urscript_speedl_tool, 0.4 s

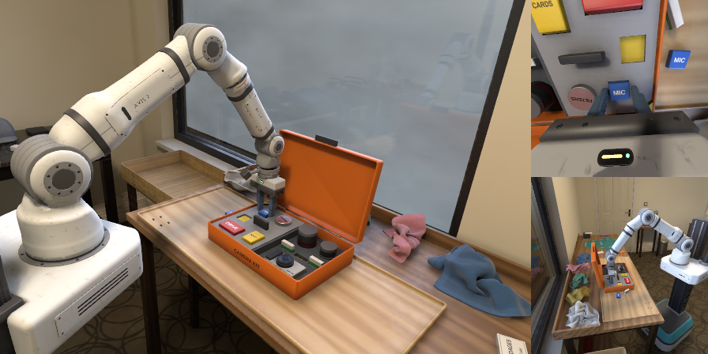R 30 570 1068, 0 100 0, -69 0 72, 42. Camera 645, 2 39 92, 100 -5 0

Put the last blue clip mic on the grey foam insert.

speedl(in_tool([0.029, 0.092, -0.059, 0.00, 0.00, 0.10]), a=5)
rq_move(140)
